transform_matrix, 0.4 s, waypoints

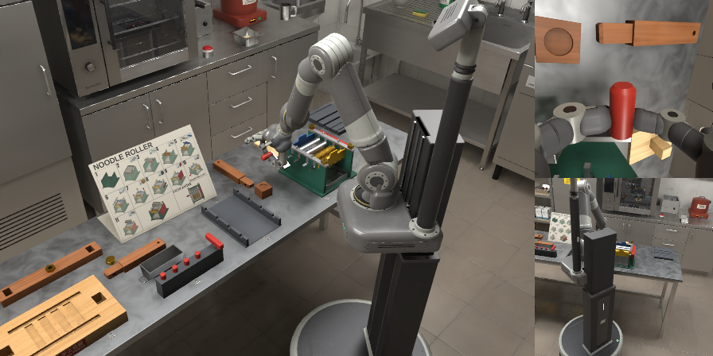R 385 -401 991, 33 -37 -87, 57 -65 50, 15, tips 0 -22 157, 30 95 176, 0 16 159, -30 97 176. Base. Camera 458 1280 2115, -4 -81 -59, -100 4 1
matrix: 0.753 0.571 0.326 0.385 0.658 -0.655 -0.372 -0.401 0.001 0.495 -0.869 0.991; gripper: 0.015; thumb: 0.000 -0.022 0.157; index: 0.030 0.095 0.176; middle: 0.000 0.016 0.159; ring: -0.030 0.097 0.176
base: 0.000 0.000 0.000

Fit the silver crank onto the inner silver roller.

matrix: 0.753 0.564 0.339 0.367 0.658 -0.649 -0.383 -0.420 0.004 0.511 -0.859 0.987; gripper: 0.000; thumb: 0.000 -0.009 0.151; index: 0.030 0.095 0.177; middle: 0.000 -0.005 0.147
